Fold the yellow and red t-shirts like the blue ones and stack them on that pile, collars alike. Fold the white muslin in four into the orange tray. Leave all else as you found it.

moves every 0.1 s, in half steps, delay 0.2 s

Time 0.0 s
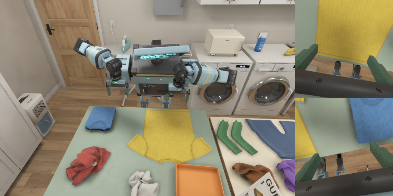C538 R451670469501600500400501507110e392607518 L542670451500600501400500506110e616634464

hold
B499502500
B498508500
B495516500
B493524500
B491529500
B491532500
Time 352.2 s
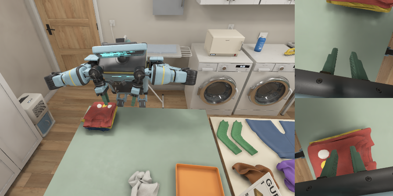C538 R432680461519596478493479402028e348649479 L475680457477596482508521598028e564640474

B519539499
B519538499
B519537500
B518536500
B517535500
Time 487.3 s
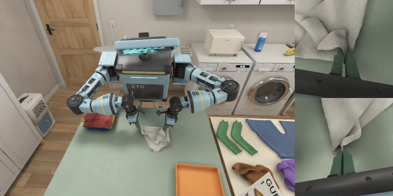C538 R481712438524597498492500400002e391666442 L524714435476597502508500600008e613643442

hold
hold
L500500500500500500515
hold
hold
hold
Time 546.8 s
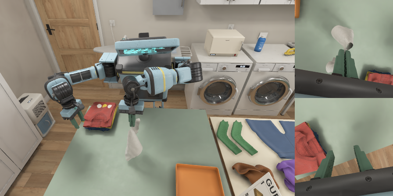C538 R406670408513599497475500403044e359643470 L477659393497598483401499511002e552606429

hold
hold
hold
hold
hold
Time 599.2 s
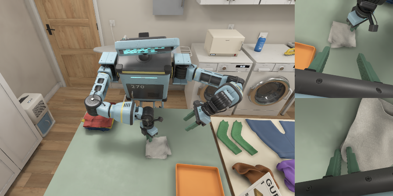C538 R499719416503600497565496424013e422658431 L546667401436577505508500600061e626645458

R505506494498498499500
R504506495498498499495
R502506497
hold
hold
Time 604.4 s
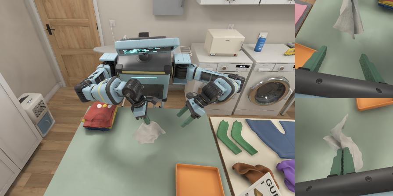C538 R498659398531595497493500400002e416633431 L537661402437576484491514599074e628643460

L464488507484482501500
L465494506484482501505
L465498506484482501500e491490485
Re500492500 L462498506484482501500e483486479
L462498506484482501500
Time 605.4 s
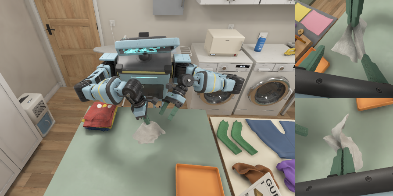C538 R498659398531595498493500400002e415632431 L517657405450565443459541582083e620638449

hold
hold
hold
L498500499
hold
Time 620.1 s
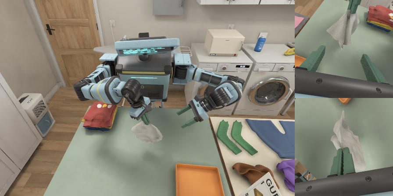C538 R497659397530595498439517422002e415631432 L537655399421561495494500600080e627646458

R498500499506518499500
R498500499506518499500
R498500499506518499500e495490504
R497500500507518498500
R499500502507518498500
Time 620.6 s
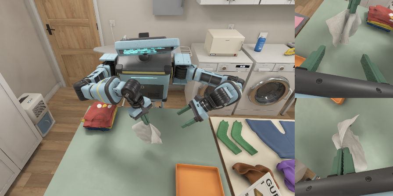C538 R496659397530595497427521435002e414631432 L537656399421561495494500600080e627646458

R500502500506518499500
R500500497506518499500
R498500499506518499500
R497500500506518499500
R498500499506518499500
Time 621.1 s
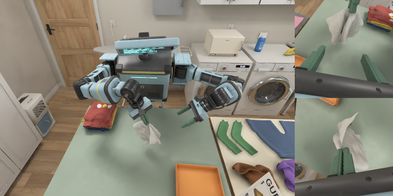C538 R496659397531595498418525449002e414630432 L537656399421561495494500600080e627645459

R498500499507518501500
R500500500507518501500
R500500500506518499500
R500500500506518499500
R498500499506518499500
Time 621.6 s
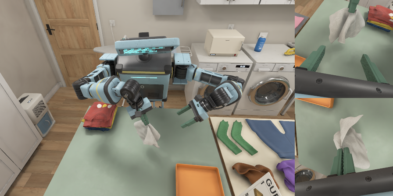C538 R496659397530595498410528465002e414629432 L537656399421561495494500600080e627645459

R498498499506518499500
R498500499506518499500
R497500500506518499500
R497500500506518499500
R498500499506518499500
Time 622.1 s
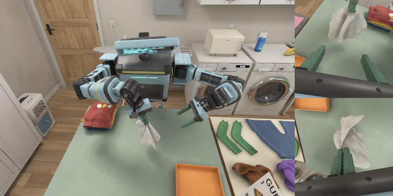C538 R495659397530595497406530482002e413629432 L537656399421561495494500600080e627645459

R498500499506518499500
R500500500507518498500e496494502
R500500500507518498500 Le500494500
R498500499506518499500
R498498499506518499500
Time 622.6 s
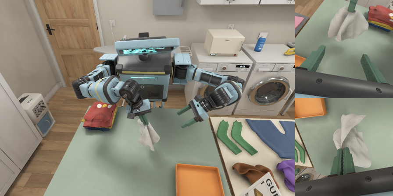C538 R495659397531595498405531500002e413629432 L537656399421561495494500600080e627646459

R498502499507518501500
R498500499506518499500 L500500500
R500500500506518499500
R497500500506518499500
R498500499506518499500
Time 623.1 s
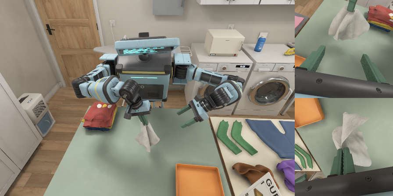C538 R495659396531595497407531518002e412628433 L537656399421561495494500600080e627645459

R498500499506518499500
R500500500506518499500
R500500500506518499500
R498500499506518499500
R498500499507518501500
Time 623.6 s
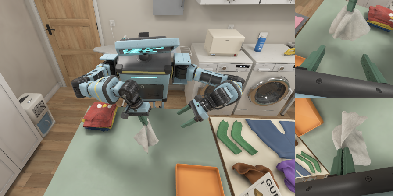C538 R494659396531595497411530535002e412627433 L537655399421561495494500600080e627645459

R497500500507518501500
R500500500506518499500
R498498499506518499500
R498498499506518499500
R498500499506518499500
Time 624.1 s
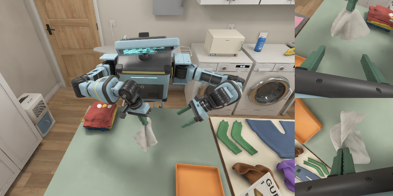C538 R494659396530595498419527551002e412627433 L537655399421561495494500600080e627645459

R500500500506518499500e495494504
R500500500506518499500
R497500500506518499500
R498500499507518498500
R498500499507518498500
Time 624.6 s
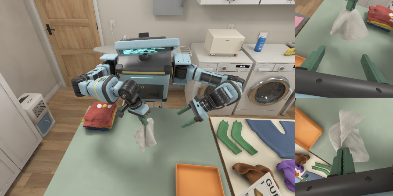C538 R494659396530595497429525566002e412626433 L537656399421561495494500600080e627645459

R498500499506518499500
R500500500506518499500
R500500500506518499500
R498500499506518499500
R498500499506518499500
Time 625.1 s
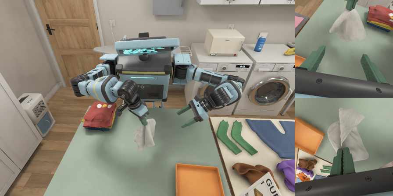C538 R493659396531595498441521578002e411626433 L537655399421561495494500600080e627645459

R498500499506518499500
R497500500506518499500e499490502
R497500500506518499500
R498498499506516499500
R498502499507518501500
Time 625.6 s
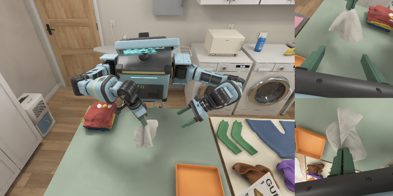C538 R493659396531595497455517588002e411625434 L537655399421561495494500600080e627645459

R500500500506518499500
R500500500503510500500
hold
hold
hold
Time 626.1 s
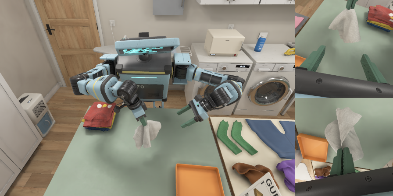C538 R493659395531595497467513593002e411624434 L537655399421561495494500600080e627645459

hold
hold
hold
hold
hold
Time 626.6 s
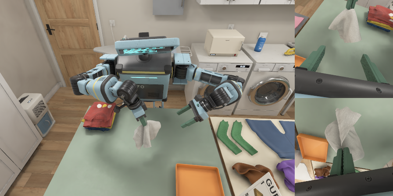C538 R493659395531595498467513593002e411624434 L537655399421561495494500600080e627645459

hold
hold
hold
L481496508500488497496
L463490519501474496494
L454488523501472496500
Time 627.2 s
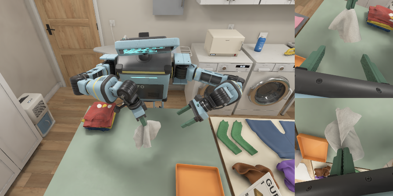C538 R493659395531595498467513593002e411624434 L537655399421561495494500600080e627645459

L457492520501474496500
L459494517502474497500
L459494517502474497496
L459494517501474496500
L458494515501474496500e480476474
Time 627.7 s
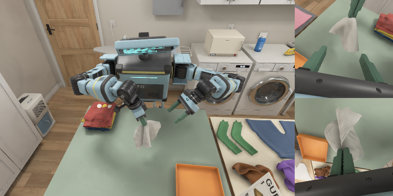C538 R493659395531595498467513593002e411624434 L526654403427565478470499596074e627641458

L455502513502476497500e473472469
L451512508502476497500e467478462
L449516504502478497500
L452516503502480497497
L470510502501486498497
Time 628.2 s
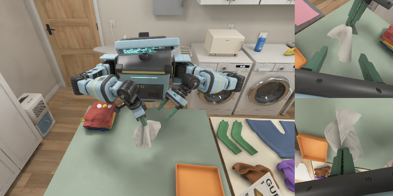C538 R493659396531595498467513593002e411624434 L514654407437568463449500586070e620635450

hold
hold
hold
hold
hold
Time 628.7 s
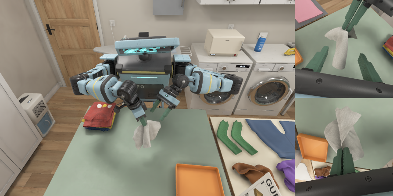C538 R493659395531595498467513593002e411624434 L508656407442569457440500580067e614634444

hold
hold
hold
hold
hold
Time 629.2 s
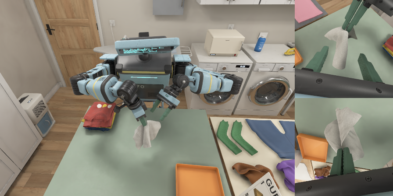C538 R493659395531595498467513593002e411624434 L508656407442569457441500580067e614634444

hold
hold
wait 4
L497502500
L491510495
L481522488
